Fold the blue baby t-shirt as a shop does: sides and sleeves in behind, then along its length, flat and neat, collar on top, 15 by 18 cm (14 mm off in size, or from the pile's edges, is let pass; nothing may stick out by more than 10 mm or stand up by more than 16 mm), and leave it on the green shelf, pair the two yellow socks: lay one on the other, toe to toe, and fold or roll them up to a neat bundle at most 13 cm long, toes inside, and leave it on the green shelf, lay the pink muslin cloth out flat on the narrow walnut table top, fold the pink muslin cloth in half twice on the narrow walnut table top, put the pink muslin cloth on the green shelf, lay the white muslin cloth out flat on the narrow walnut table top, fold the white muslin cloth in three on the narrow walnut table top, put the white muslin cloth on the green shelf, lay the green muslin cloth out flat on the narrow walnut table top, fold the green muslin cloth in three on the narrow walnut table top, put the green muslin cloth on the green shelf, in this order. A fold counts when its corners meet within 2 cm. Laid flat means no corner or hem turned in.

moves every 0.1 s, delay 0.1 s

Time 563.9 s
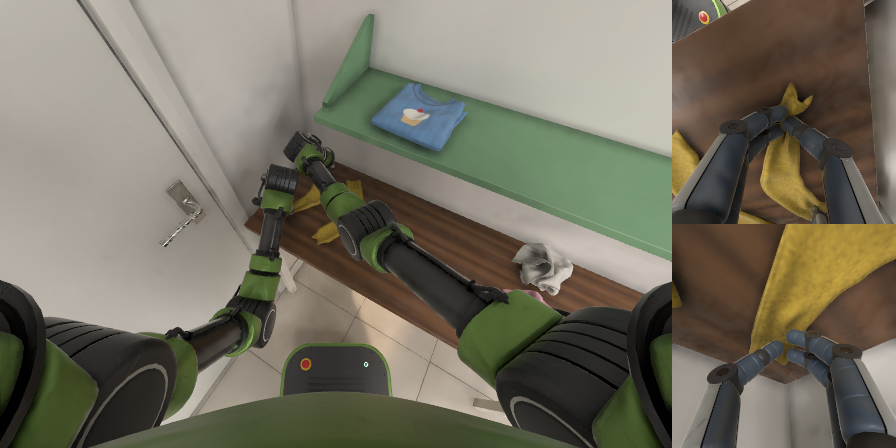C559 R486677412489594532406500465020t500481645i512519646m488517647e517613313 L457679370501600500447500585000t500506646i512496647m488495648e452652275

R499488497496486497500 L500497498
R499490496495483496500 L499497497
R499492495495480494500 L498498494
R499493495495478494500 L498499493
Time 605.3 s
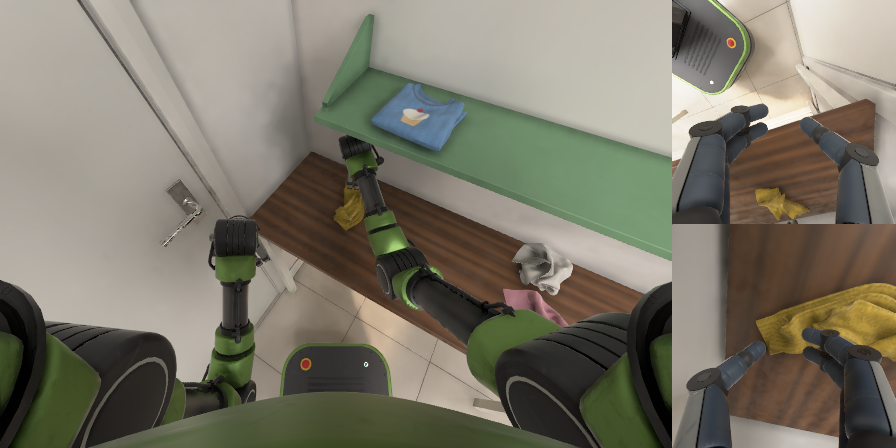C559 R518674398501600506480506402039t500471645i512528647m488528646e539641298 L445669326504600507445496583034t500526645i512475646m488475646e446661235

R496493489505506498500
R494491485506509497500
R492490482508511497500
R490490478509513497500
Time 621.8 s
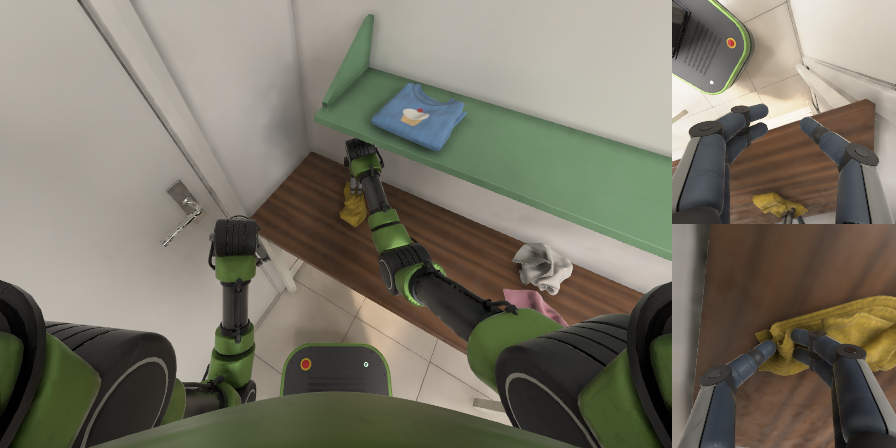C559 R520683397500600494493494400014t500484645i512514647m488515646e541640300 L445669326504600507445496583034t500526645i512475646m488475646e446661235

R500500494t500505500i500495500m500496500
R500500495498500500500t500505500i500495500m500496500
R500500496t500505500i500495500m500496500
Rt500505500i500495500m500496500
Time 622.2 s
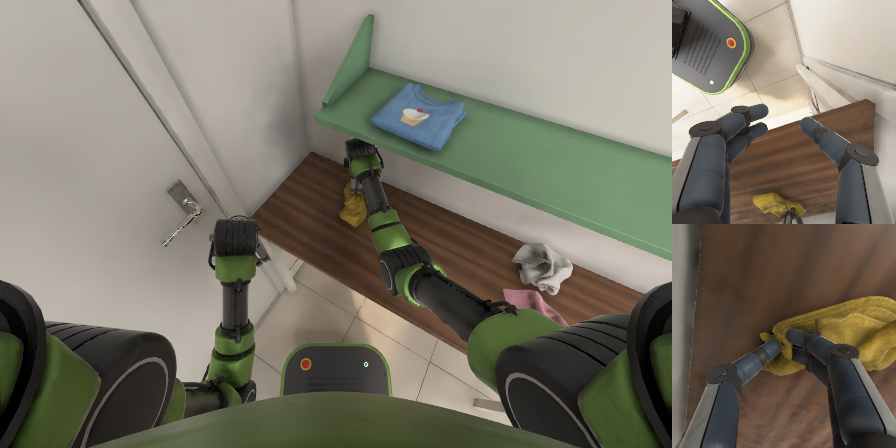C559 R520683396500600492493492401004t500489646i512509647m488510646e541640300 L445669326504600507445496583034t500526645i512475646m488475646e446661235

Rt500506500i500494500m500495500
Rt500501499i500494499m500495500
Rt500501499i500493499m500494500
Ri500493498m500493499
R501501499m500493499
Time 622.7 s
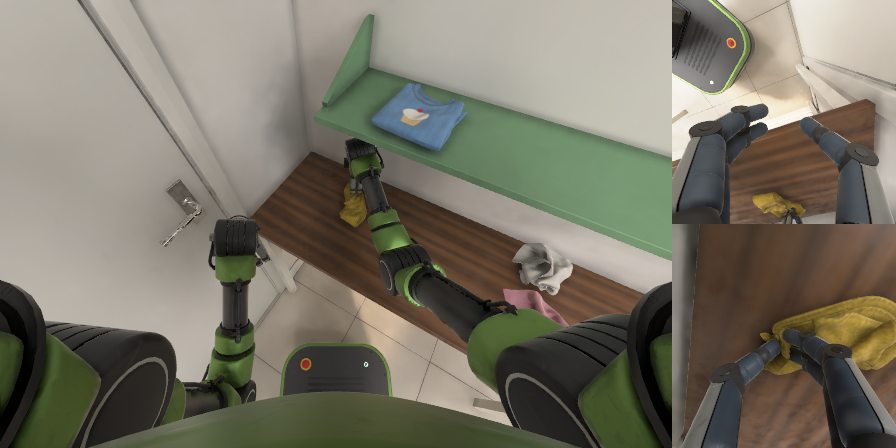C559 R520683395500600492493492401001t500488647i512505648m488507648e541640300 L445669326504600508445496583034t500526645i512475646m488475646e446661236

Rt500506498m500495498
Rt500515493i500488494m500489494
Rt500523488i500482491m500483491
R501500499t500526486i500479489m500481490
R501498499502500500500
R501495499504501500500t500524487
R500492498506501500500t500523487
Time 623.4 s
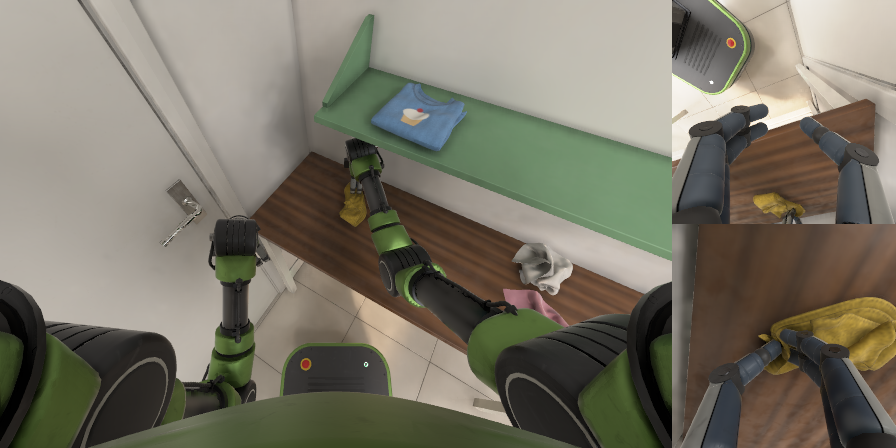C559 R520682395500600494493494400000t500490645i512504647m488505647e541641300 L445669326504600507445496583034t500526645i512475646m488475646e446661236

R500488497508502500500
R500486496509502499500
R499484495511503499500
R499483494513504498500i500481490
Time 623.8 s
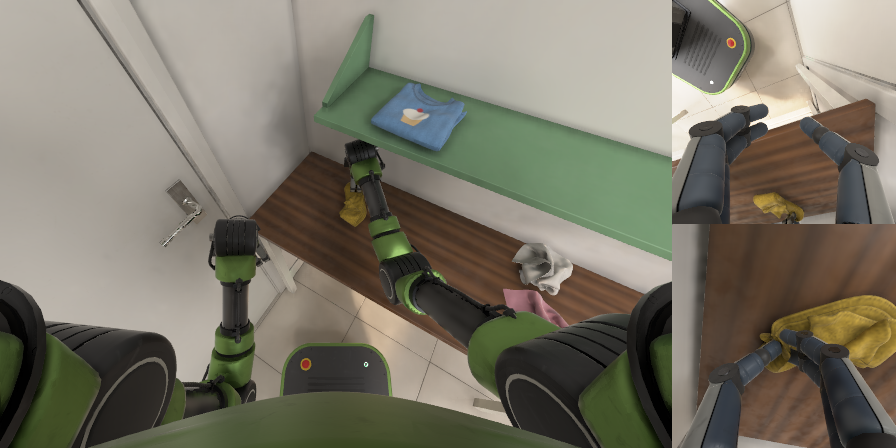C559 R519678395500600504490504401000t500490645i512504647m488505647e541644295 L445669326504600507445496583034t500526645i512475646m488475646e446661235

R499483491514505498500
R499483489515505498500
R498484487515506498500
R498486485515506498500
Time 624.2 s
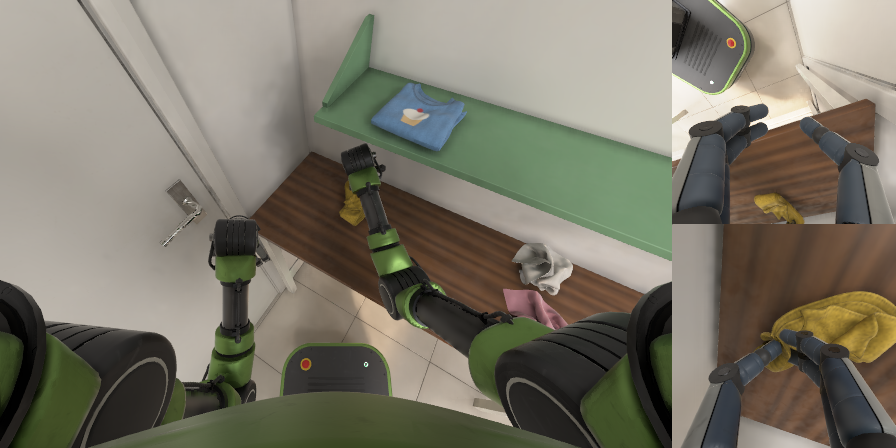C559 R519673392503598520484520403000t500491645i512504647m488504646e542649287 L445669326504600507445496583034t500526645i512475646m488475646e446661235

R498487484515507497500
R497489483515508497500
R497491483514508497500
R496492484513508497500
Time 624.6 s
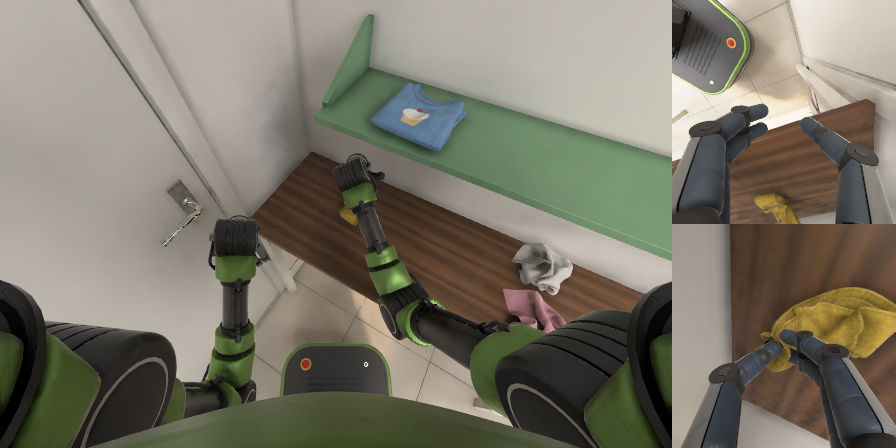C559 R518670388508594533478534409000t500491645i512504647m488504646e542653278 L445669326504600507445496583034t500526645i512475646m488475646e446661236

R497494486511506497500
R497495488509505497500
R498497491507504498500
R499498493505503499500
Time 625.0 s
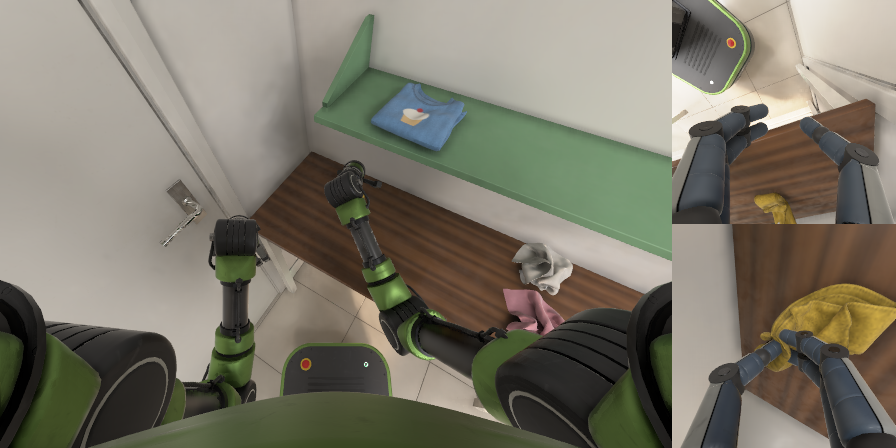C559 R517668384513589543474545414000t500490645i512504647m488504646e542655273 L445669326504600507445496583034t500526645i512475646m488475646e446661236

R499498496503502499500
R500499497
hold
hold
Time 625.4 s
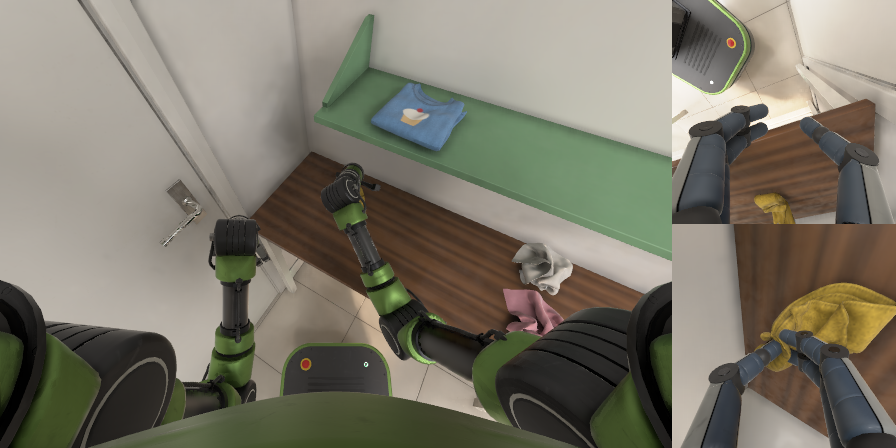C559 R517668384515588545473547416000t500490645i512504647m488504646e542656272 L445669326504600507445496583034t500526645i512475646m488475646e446661236

hold
R500500498501501500500
R500500497
R499500495503502499500
R499499493504502499500
R497500490505503498500
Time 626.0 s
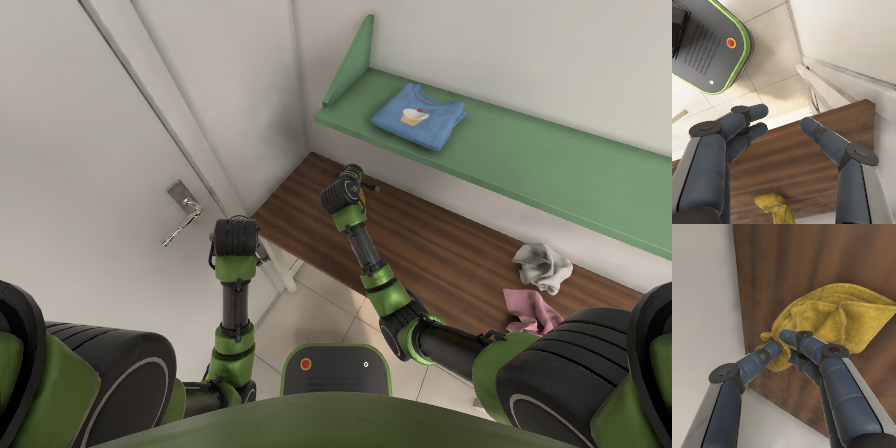C559 R517668383516587546472549417000t500490645i512504647m488504646e542656270 L445669326504600507445496583034t500526645i512475646m488475646e446661236

R497500488506503498500
R496501486508504497500
R496501485509505497500
R495501484509505497500
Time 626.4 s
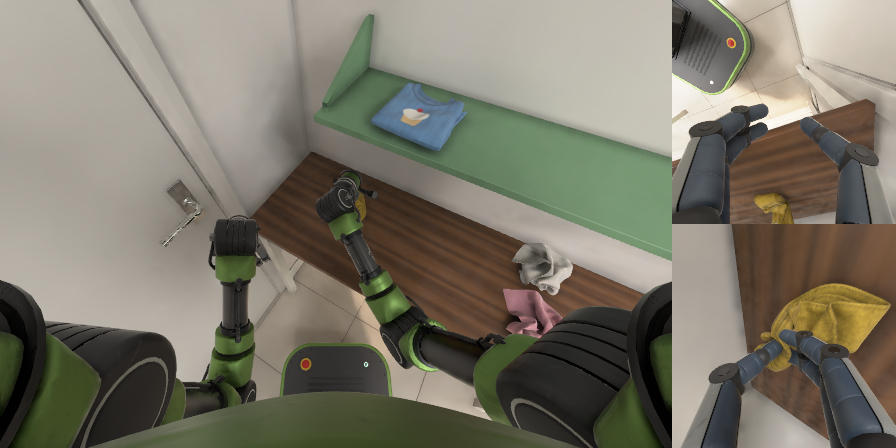C559 R516668379520584551471555422000t500491645i512503647m488504646e543658266 L445669326504600507445496583034t500526645i512475646m488475646e446661236

R495502484509506497500
R495504484509506496500
R495505485508505496500
R495507485508505496500
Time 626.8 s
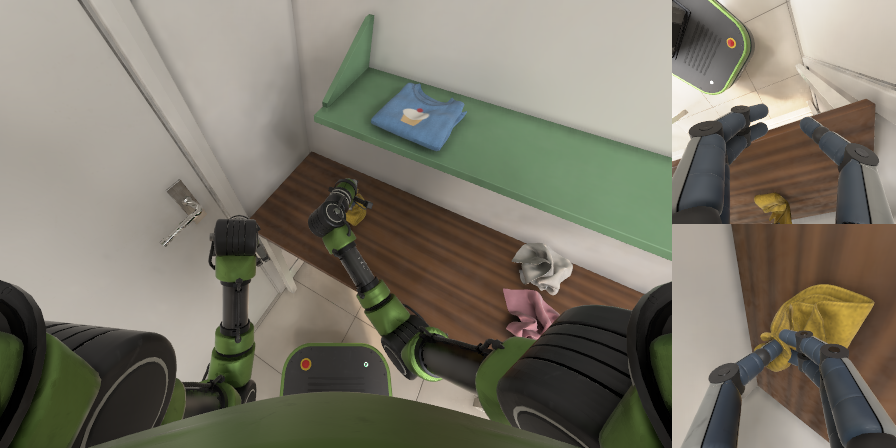C559 R515669375526577558468563429000t500491645i512503647m488504646e543659262 L445669326504600507445496583034t500526645i512475646m488475646e446661236

R495507486507505497500
R496507487506504497500
R497506488505503498500
R498506490
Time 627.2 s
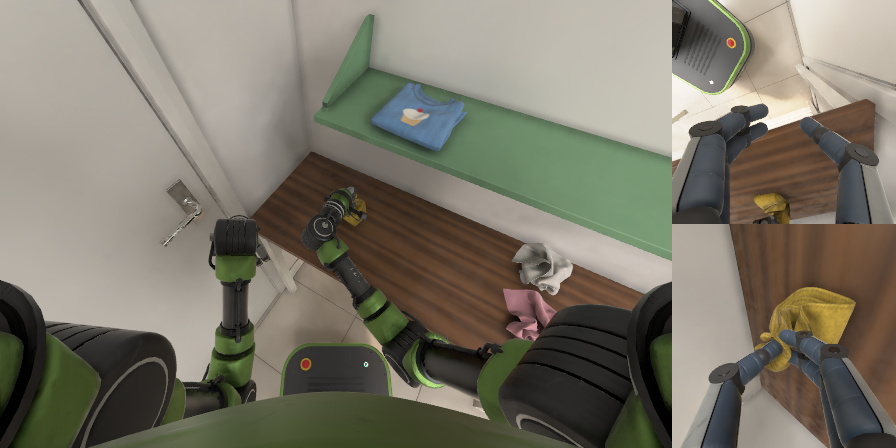C559 R513671371532572562467570436000t500491645i512503647m488504646e544659259 L445669326504600507445496583034t500526645i512475646m488475646e446661236

R498505491502501499500
R499504494502501499500
R499503495
hold
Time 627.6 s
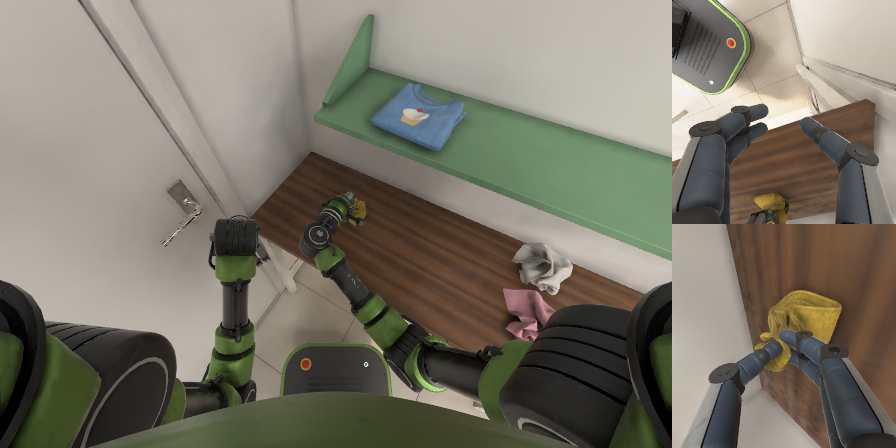C559 R512673368534570563467572439000t500491645i512503647m488504646e544659258 L445669327504600507445496583034t500526645i512475646m488475646e446661236

hold
R500500499
hold
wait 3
R500500498
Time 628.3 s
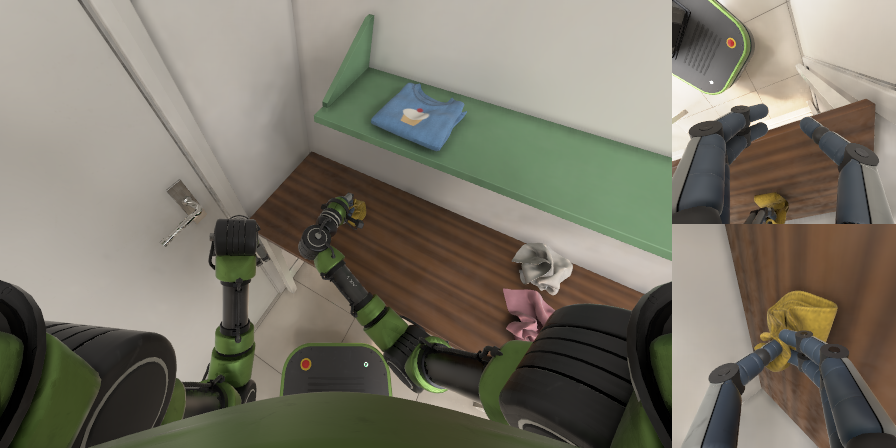C559 R512674368534569564467572439000t500491645i512503647m488504646e544659258 L445669326504600507445496583034t500526645i512475646m488475646e446661236

R499501497
R499501496499500501500
R499502495
R498502494498500501500
R498502494
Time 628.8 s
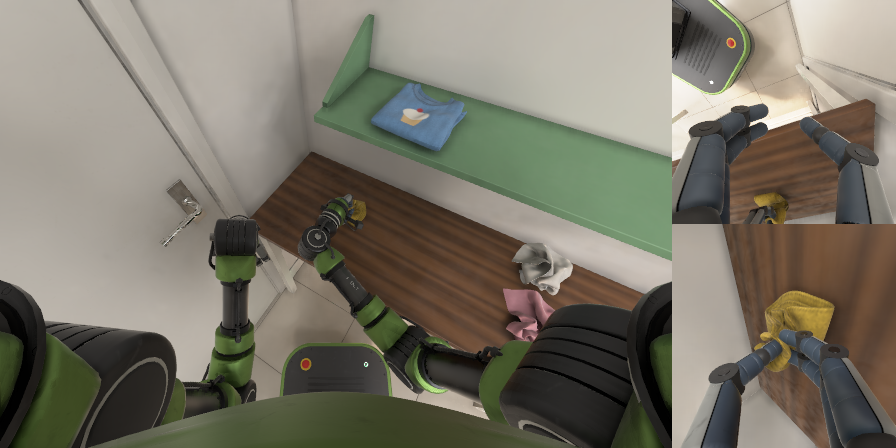C559 R512674367533570563467571438000t500491645i512503647m488504646e544660257 L445669326504600507445496583034t500526645i512475646m488475646e446661236

R498502495498500501500
R499502496
hold
R500500497
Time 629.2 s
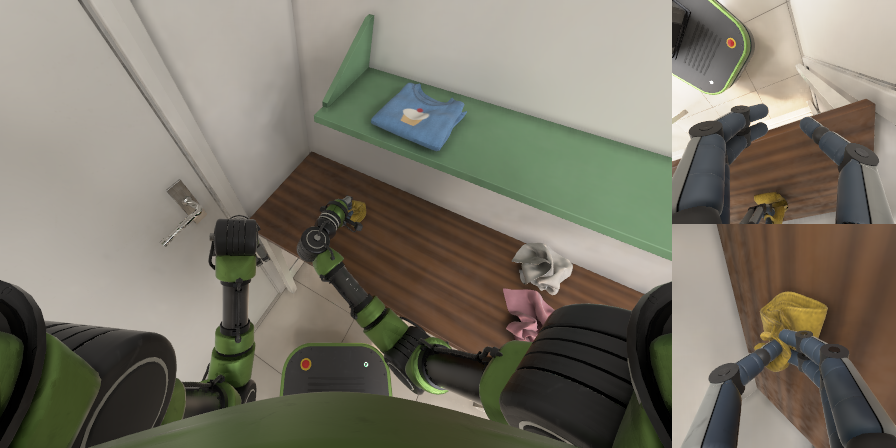C559 R511675366533572562466570437000t500491645i512503647m488504646e544660257 L445669327504600507445496583034t500526645i512475646m488475646e446661236

hold
hold
hold
R501498500498500501500
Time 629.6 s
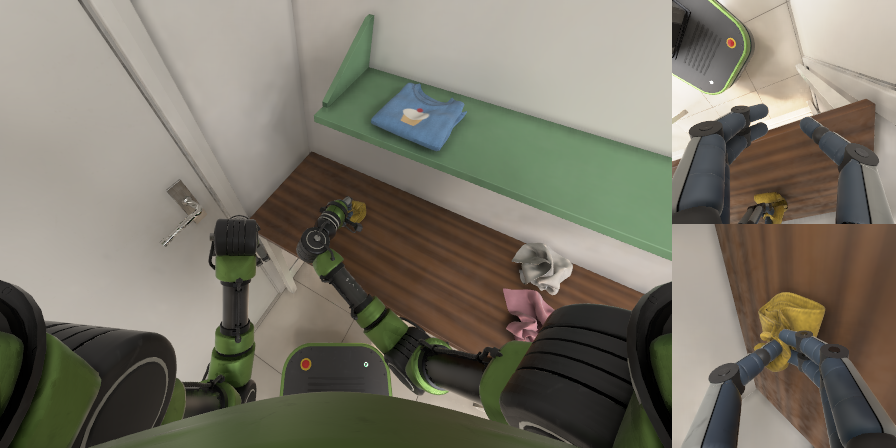C559 R511675365533572561466570437000t500491645i512503647m488504646e544660257 L445669327504600507445496583034t500526645i512475646m488475646e446661236

R501497501497500502500t500513492i500492494m500492495
R501496501495500503500t500495498i500510499m500510499
R500497499493500504500t500482500i500517499m500522500
R499497498492500504500t500479502i500524501m500524501
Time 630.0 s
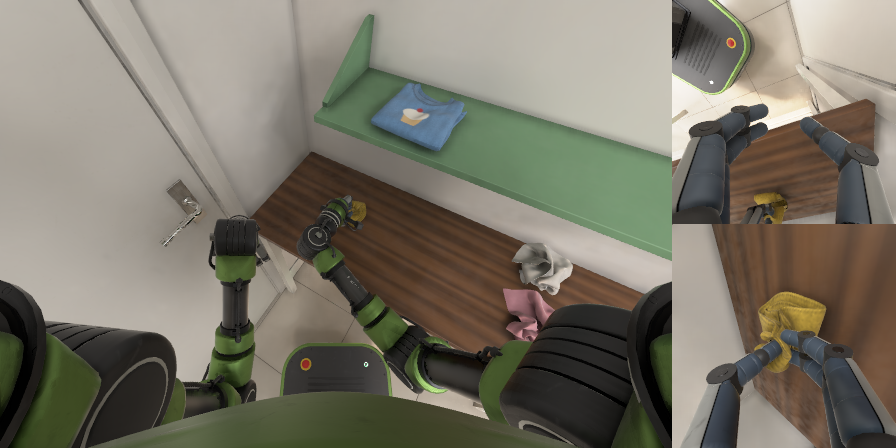C559 R511675366531576558465566433007t500486644i512510645m488511645e544659258 L445669327504600507445496583034t500526645i512475646m488475646e446661236

R498498497492500504500i500520501m500519501
R498497496492500504500t500493501i500511501m500508501
R498498495492500505500m500502500
R497498494491500505500
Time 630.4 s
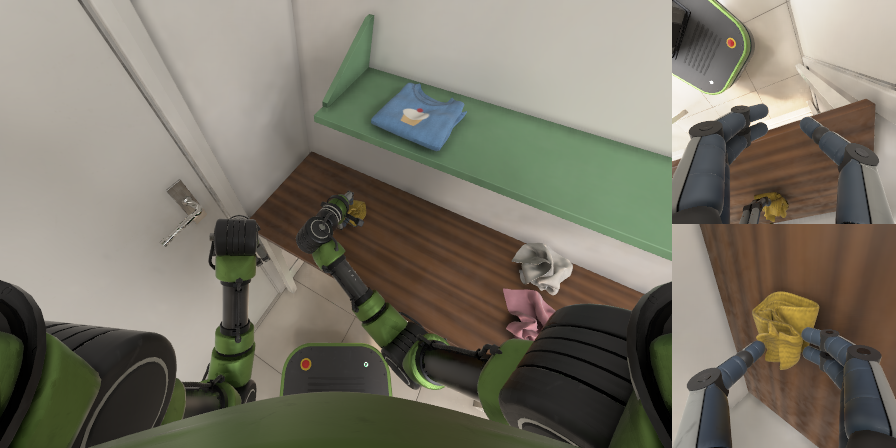C559 R510674365527582551462558428040t500470646i512528647m488528647e543659260 L445669327504600507445496583034t500526645i512475646m488475646e446661236

R497498494491500505500
R496496493491500504500
R496495493492500504500
R496492492493500504500
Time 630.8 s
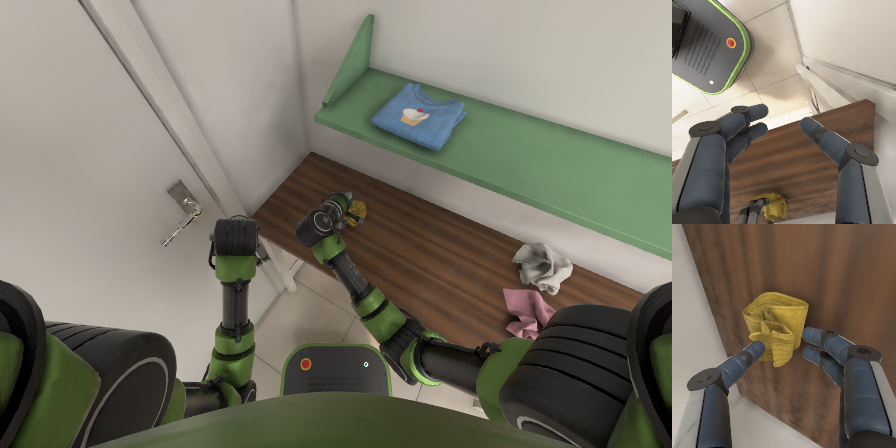C559 R509674363523587543459548423040t500471646i512528647m488528647e542658261 L445669327504600507445496583034t500526645i512475646m488475646e446661236

R496489492494500504500
hold
R499494496
R500497498
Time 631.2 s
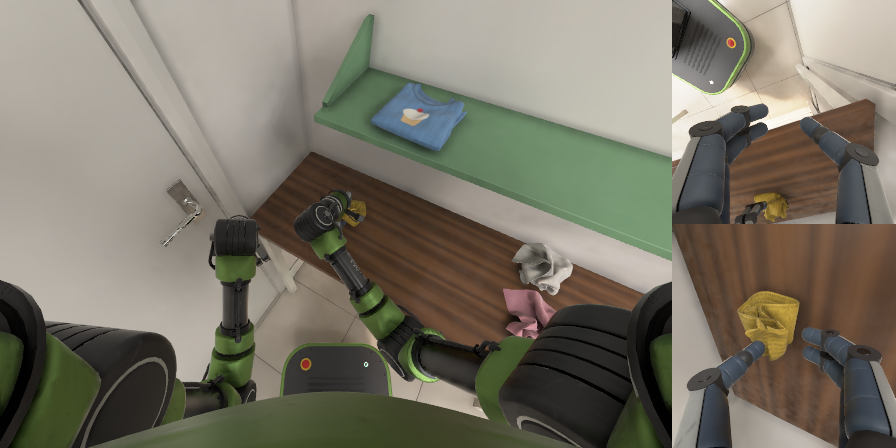C559 R508671361520590538457543420040t500471646i512528647m488528647e541658263 L445669326504600507445496583034t500526645i512475646m488475646e446661236

R500498499499500500500
hold
hold
R501499501499500501500t500497500i500504500m500504500
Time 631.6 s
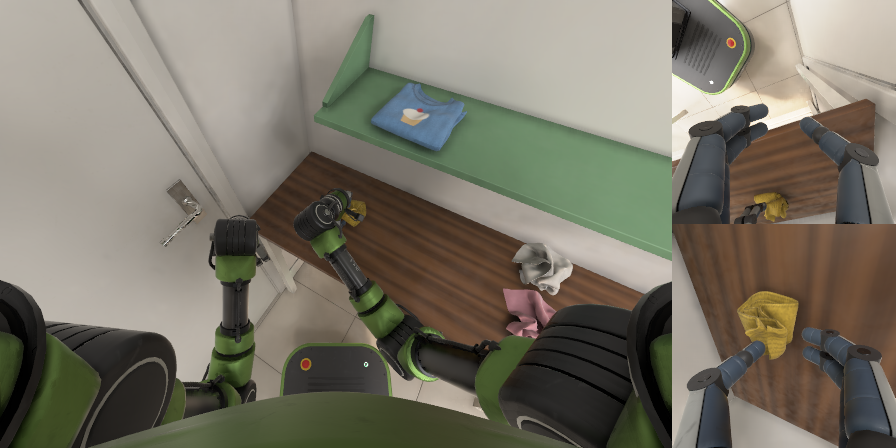C559 R508671361520591537457542420040t500471646i512528647m488528647e540658263 L445669326504600507445496583034t500526645i512475646m488475646e446661236

R502497504498500501500t500489500i500512500m500512500
R503495507496500502500
R504494511494500503500
R505493514491500505500
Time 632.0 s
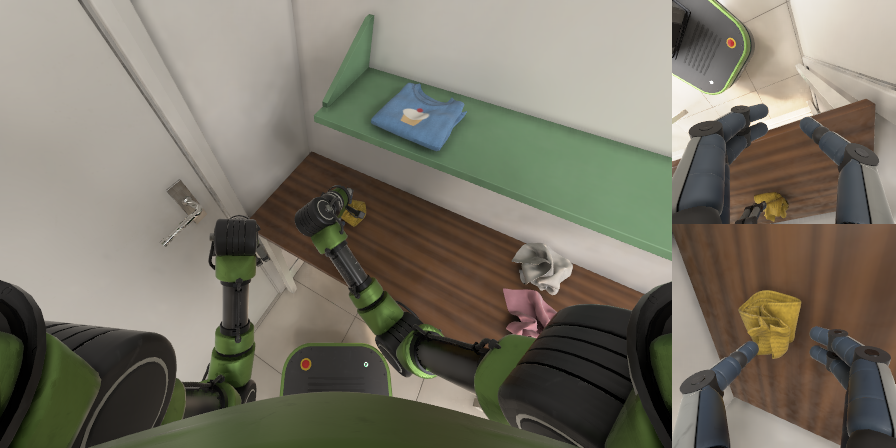C559 R508670363518592534457539418060t500461646i512538647m488538647e539657266 L445669327504600507445496583034t500526645i512475646m488475646e446661236

R507492517489500506500
R508493519487500507500
R509495520485500508500
R510498519484500509500
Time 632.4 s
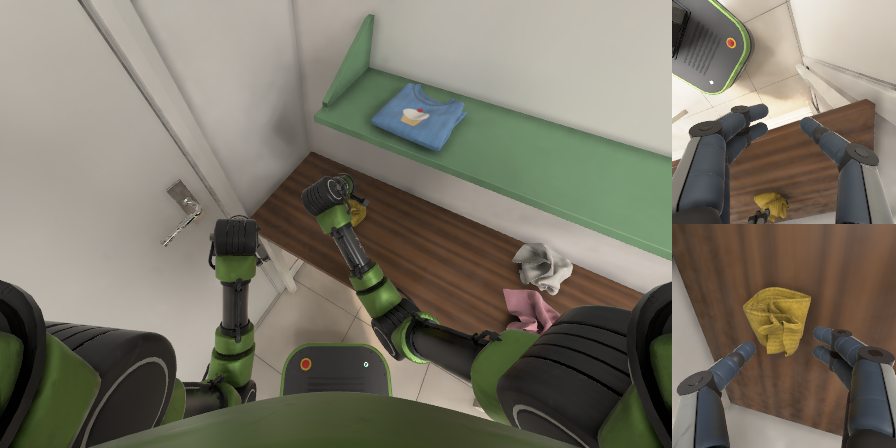C559 R511668369511598519454522414062t500460646i512539647m488539647e537654274 L445669326504600507445496583034t500526645i512475646m488475646e446661236

R510502517484500509500
R508505513486500508500
R505509508488500507500
R503511503491500506500
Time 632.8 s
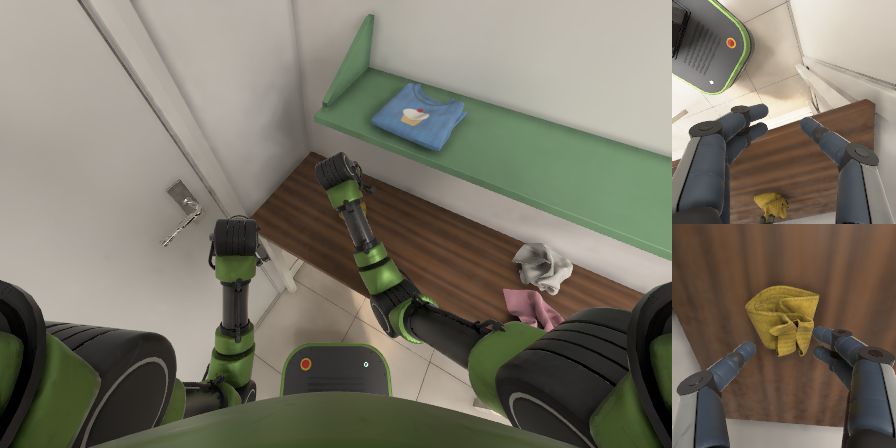C559 R512670372503600505453505412063t500460646i512539647m488539647e537650283 L445669326504600507445496583034t500526645i512475646m488475646e446661236

R501513500493500504500
R501512499495500503500
R500510499
hold
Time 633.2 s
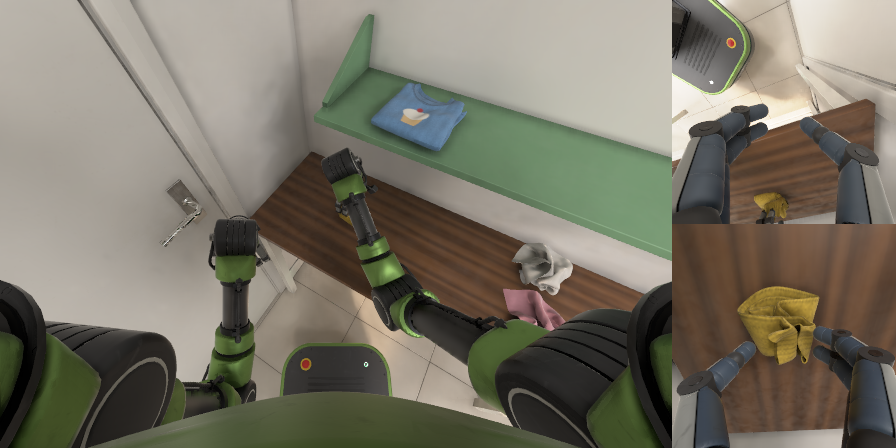C559 R512674373499600498453498412063t500460646i512539647m488539647e538649285 L445669326504600507445496583034t500526645i512475646m488475646e446661236

hold
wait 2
R500500498
R499500497
R498499495
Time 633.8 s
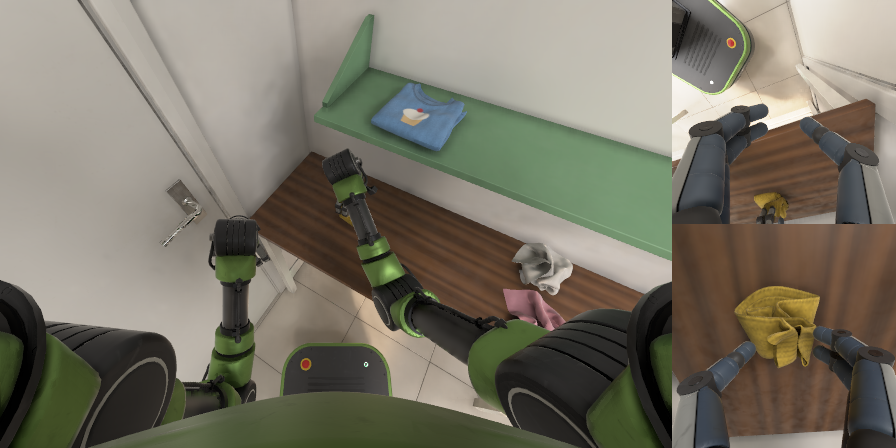C559 R512675373499600498453497412063t500460646i512539647m488539647e538650285 L445669326504600507445496583034t500526645i512475646m488475646e446661236

R498499494
R497499493
R496499491
R494499490
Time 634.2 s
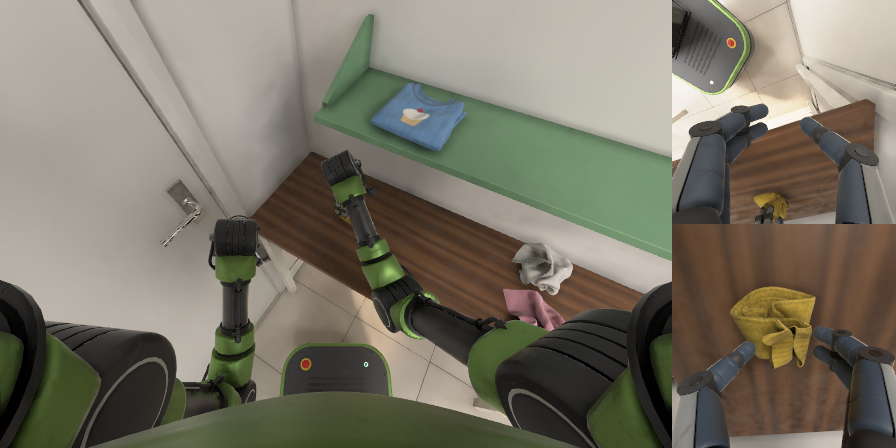C559 R512675371499600498453497412063t500460646i512539647m488539647e538650284 L445669326504600507445496583034t500526645i512475646m488475646e446661236

R494499488
R494499488
R494499487
R493499487
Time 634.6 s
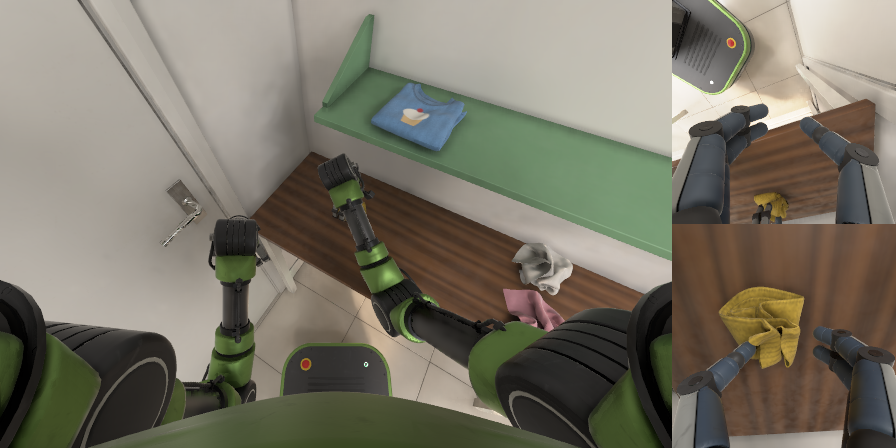C559 R510675368499600498453497412063t500460646i512539647m488539647e538651281 L445669326504600507445496583034t500526645i512475646m488475646e446661236

R493499487501500499500
R493500487502500499500
R494500487502500499500
R494500486502500499500
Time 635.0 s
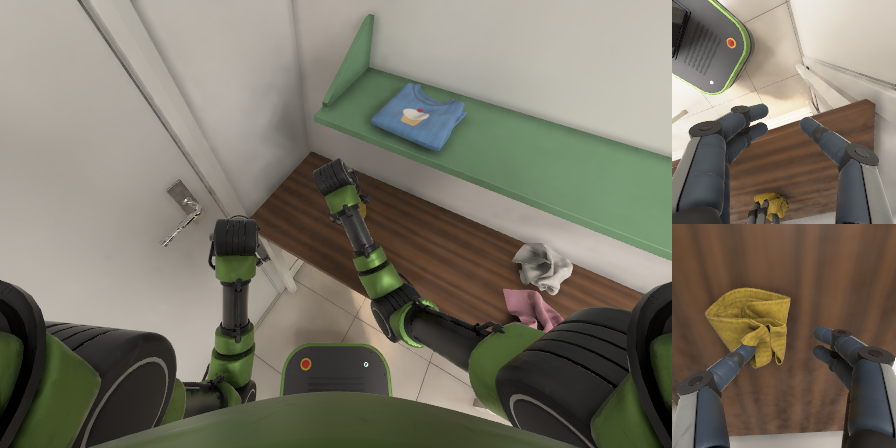C559 R507675363500600499453499412063t500460646i512539647m488539647e537652278 L445669326504600507445496583034t500526645i512475646m488475646e446661236

R494501486502500499500
R494501487502500499500
R494502487502500499500
R494503487502500499500
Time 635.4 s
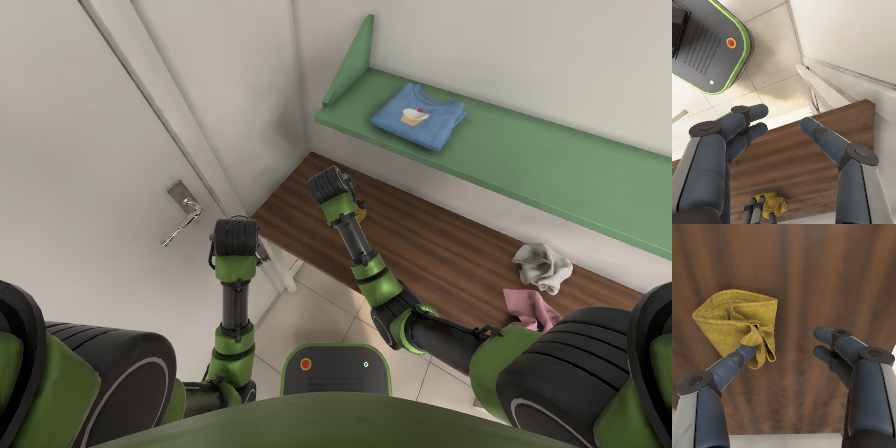C559 R505675360501600501453501412063t500460646i512539647m488539647e537654275 L445669326504600507445496583034t500526645i512475646m488475646e446661236

R495504487502500499500
R495503488502500499500
R495502489502500499500
R496503490
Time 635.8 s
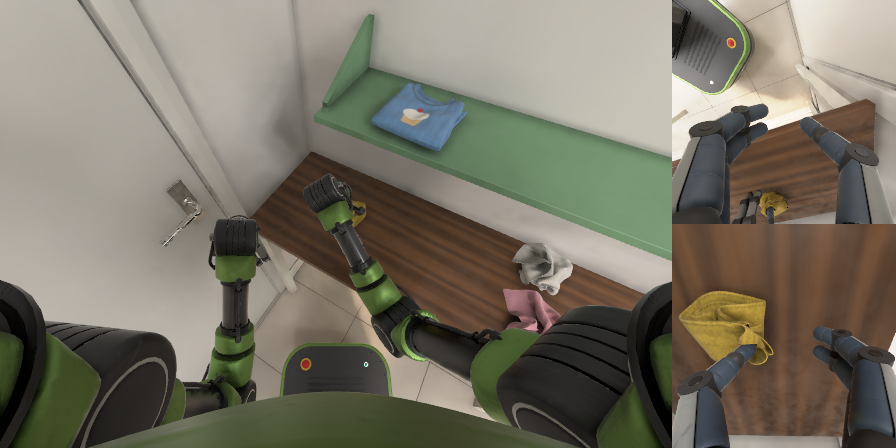C559 R503676356502600503453504412063t500460646i512539647m488539647e538655272 L445669326504600507445496583034t500526645i512475646m488475646e446661236

R496502492
R498502494
R498500496
R500500497501500500500
